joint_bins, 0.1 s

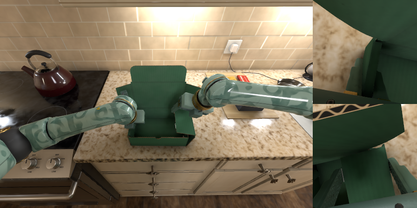R joints 85 43 -93 114 81 -72 101, 492 -111 92, 39 29 -87, -1 -95 -32, 75. L joints 60 30 -75 107 66 -102 103, 499 100 21, 47 -2 -88, -1 -100 2, 9. Torso joints 387. Base. Head 0 46. Camera 128 0 511, 70 0 -72, 0 -100 0

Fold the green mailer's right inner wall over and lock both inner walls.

129 125 127 127 129 124 131 151 128 128 128 128 128 128 128 0 128 128 128 128 128 128
